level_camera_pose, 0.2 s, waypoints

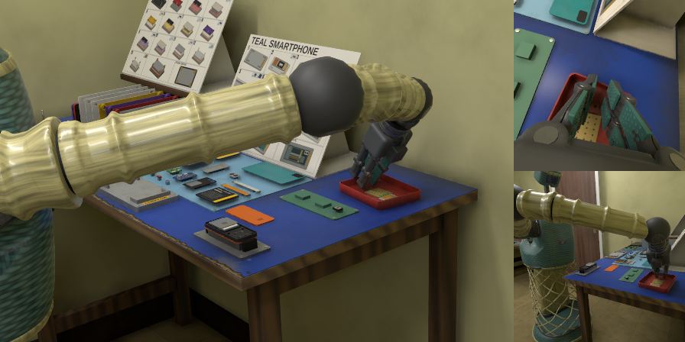R 198 607 1739, -33 81 48, 82 0 57, 19. Base. Camera 645, -2 32 95, 100 6 0
R549652685467581548582500557019 B500500500

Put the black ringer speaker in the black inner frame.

R548647684468582546582500558019
